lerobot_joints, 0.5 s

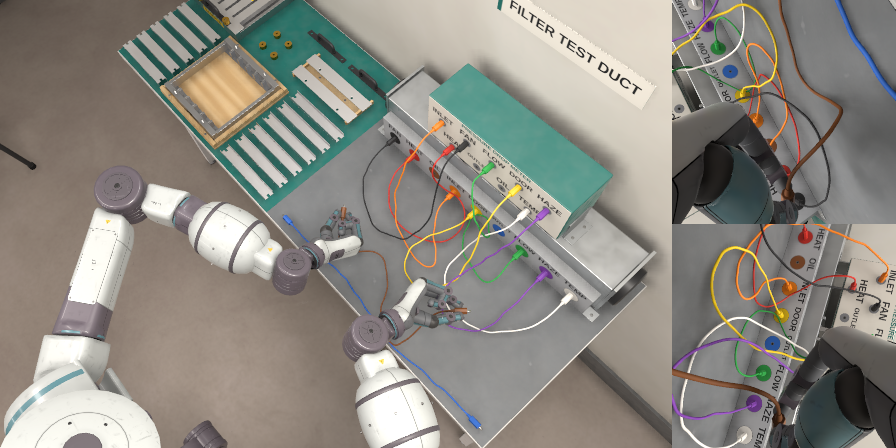R joints 128 44 -91 114 23 -78 9, 868 -180 153, 60 -67 -43, 72 69 -6, 0, tips 20 43 153, 26 71 156, 9 56 79. L joints 130 45 -100 116 24 -78 3, 846 193 105, 62 71 -35, -66 71 26, 0, tips 20 -44 152, 24 -73 154, 9 -56 79. Torso joints 268. Base. Camera 546 -370 1479, 18 37 -91, 75 -65 -12
{"right_j1.pos": 127.8, "right_j2.pos": 43.9, "right_j3.pos": -91.3, "right_j4.pos": 113.6, "right_j5.pos": 23.3, "right_j6.pos": -78.2, "right_j7.pos": 8.9, "right_grip.pos": 0, "right_thumb_x.pos": 20.4, "right_thumb_y.pos": 43.0, "right_thumb_z.pos": 153.0, "right_index_x.pos": 26.5, "right_index_y.pos": 71.0, "right_index_z.pos": 155.5, "right_middle_x.pos": 8.9, "right_middle_y.pos": 56.1, "right_middle_z.pos": 78.6, "left_j1.pos": 130.3, "left_j2.pos": 44.6, "left_j3.pos": -99.9, "left_j4.pos": 116.0, "left_j5.pos": 23.8, "left_j6.pos": -77.7, "left_j7.pos": 2.8, "left_grip.pos": 0, "left_thumb_x.pos": 20.3, "left_thumb_y.pos": -44.2, "left_thumb_z.pos": 151.9, "left_index_x.pos": 24.3, "left_index_y.pos": -72.7, "left_index_z.pos": 154.1, "left_middle_x.pos": 9.0, "left_middle_y.pos": -55.7, "left_middle_z.pos": 78.8, "t1.pos": 267.9, "forward.pos": 0.0, "left.pos": 0.0, "turn_left.pos": 0.0}

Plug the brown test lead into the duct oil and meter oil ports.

{"right_j1.pos": 132.3, "right_j2.pos": 41.1, "right_j3.pos": -90.4, "right_j4.pos": 106.7, "right_j5.pos": 36.1, "right_j6.pos": -59.8, "right_j7.pos": -8.1, "right_grip.pos": 0, "right_thumb_x.pos": 24.6, "right_thumb_y.pos": 63.2, "right_thumb_z.pos": 146.1, "right_index_x.pos": 28.3, "right_index_y.pos": 49.0, "right_index_z.pos": 146.5, "right_middle_x.pos": 8.9, "right_middle_y.pos": 56.2, "right_middle_z.pos": 78.6, "left_j1.pos": 135.0, "left_j2.pos": 44.3, "left_j3.pos": -101.3, "left_j4.pos": 112.2, "left_j5.pos": 36.1, "left_j6.pos": -60.4, "left_j7.pos": -17.5, "left_grip.pos": 0, "left_thumb_x.pos": 22.8, "left_thumb_y.pos": -60.9, "left_thumb_z.pos": 146.0, "left_index_x.pos": 26.5, "left_index_y.pos": -55.0, "left_index_z.pos": 147.2, "left_middle_x.pos": 9.0, "left_middle_y.pos": -55.7, "left_middle_z.pos": 79.0, "t1.pos": 267.0, "forward.pos": 0.0, "left.pos": 0.0, "turn_left.pos": 0.0}
